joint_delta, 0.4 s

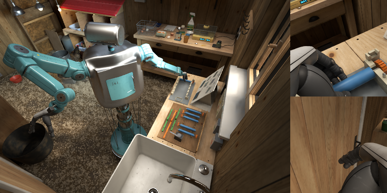R joints -10 135 7 130 -97 94 11, 352 -489 507, 50 -41 -76, -63 -78 0, 96, tips 15 -12 123, 21 106 124, 4 106 125. L joints -31 32 51 44 16 -23 89, -53 785 30, 32 24 -92, 60 -80 0, 17, tips 15 -30 124, 24 -62 125, 6 -61 125. Torso joints 476. Base. Camera 919 -201 1139, -62 30 -72, 46 89 -2

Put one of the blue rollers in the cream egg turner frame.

L499500500502500500500504t500503500i500497500m500497500
